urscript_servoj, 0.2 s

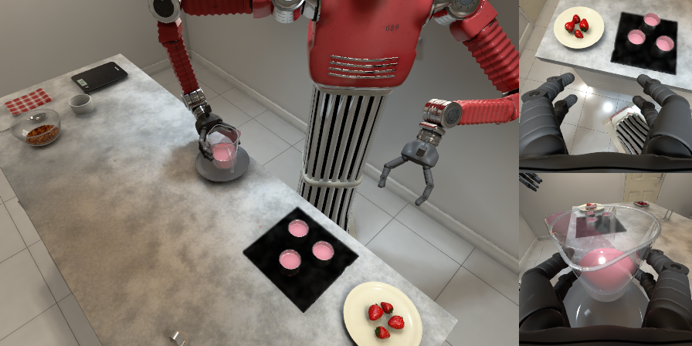R joints 47 93 -132 105 -122 -61 -99, 229 -434 115, 80 53 -29, 55 -83 1, 86, tips 18 -51 146, 18 52 147, -18 48 147, -18 -48 147. L joints 36 47 -63 131 -153 67 -48, 438 96 177, 55 -36 -75, -55 -83 0, 90, tips 19 53 147, 18 -53 147, -18 -53 146, -18 53 147. Torso joints 668. Camera 1075 -281 936, -67 -2 -74, -4 100 1
servoj([0.8252, 1.6264, -2.3011, 1.8262, -2.1250, -1.0733, -1.7198]) # right
rq_move(81) # right
set_thumb([0.018, -0.051, 0.146]) # right
set_index([0.018, 0.052, 0.147]) # right
set_middle([-0.018, 0.048, 0.147]) # right
set_ring([-0.018, -0.048, 0.147]) # right
servoj([0.6230, 0.8185, -1.1008, 2.2802, -2.6762, 1.1748, -0.8456]) # left
rq_move(72) # left
set_thumb([0.019, 0.053, 0.147]) # left
set_index([0.018, -0.053, 0.147]) # left
set_middle([-0.018, -0.053, 0.146]) # left
set_ring([-0.018, 0.053, 0.147]) # left
set_torso([0.668])

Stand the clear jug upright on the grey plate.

servoj([0.7700, 1.5897, -2.3493, 1.7747, -2.1011, -1.1834, -1.7487]) # right
rq_move(111) # right
set_thumb([0.018, -0.031, 0.145]) # right
set_index([0.018, 0.023, 0.144]) # right
set_middle([-0.018, 0.020, 0.143]) # right
set_ring([-0.018, -0.019, 0.143]) # right
servoj([0.5578, 0.9660, -1.0625, 2.3328, -2.6793, 1.0797, -0.8232]) # left
set_ring([-0.018, 0.053, 0.146]) # left
